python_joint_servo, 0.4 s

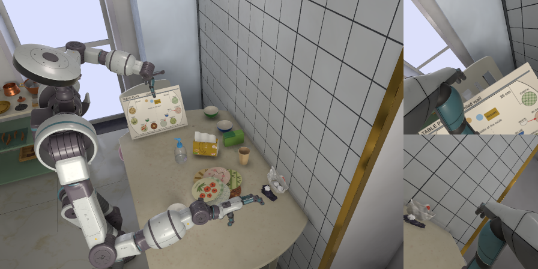R joints 8 27 9 104 12 -29 12, 702 -481 176, 62 -15 -77, 77 -7 64, 119, tips 21 -40 134, 30 154 136, 6 155 138. L joints 119 84 -124 113 53 -94 122, 511 623 284, 0 0 -100, -1 -100 0, 119, tips 21 39 135, 29 -155 136, 6 -155 137. Torso joints 553. Base. Camera 229 -1295 1441, 24 73 -64, 94 -35 -4
right.servo_j([0.146, 0.473, 0.160, 1.823, 0.214, -0.508, 0.203])
right.gripper.move(0.119)
right.move_thumb(0.021, -0.040, 0.134)
right.move_index(0.030, 0.154, 0.136)
right.move_middle(0.006, 0.155, 0.138)
left.servo_j([2.083, 1.466, -2.168, 1.981, 0.933, -1.647, 2.132])
left.gripper.move(0.119)
left.move_thumb(0.021, 0.039, 0.135)
left.move_index(0.029, -0.155, 0.136)
left.move_middle(0.006, -0.155, 0.137)
torso.move(0.553)
base.move(0.000, 0.000, 0.000)

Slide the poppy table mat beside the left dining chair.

right.servo_j([0.185, 0.785, -0.184, 1.855, 0.421, -0.468, 0.031])
right.move_thumb(0.021, -0.033, 0.141)
right.move_index(0.030, 0.147, 0.143)
right.move_middle(0.006, 0.148, 0.143)
left.servo_j([2.115, 1.594, -2.079, 2.066, 0.802, -1.390, 1.803])
left.move_thumb(0.021, 0.036, 0.138)
left.move_index(0.029, -0.148, 0.141)
left.move_middle(0.006, -0.149, 0.141)
